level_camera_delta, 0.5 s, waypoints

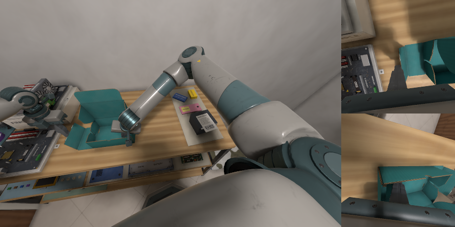R -274 591 329, -44 87 21, -90 -42 -14, 0. L -551 539 304, -4 100 0, 99 4 14, 0. Base. Head -24 50. Camera 608, 0 77 64, 100 0 0

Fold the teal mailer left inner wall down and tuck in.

R501515500499500498500 L552460503530497482524 B500500500
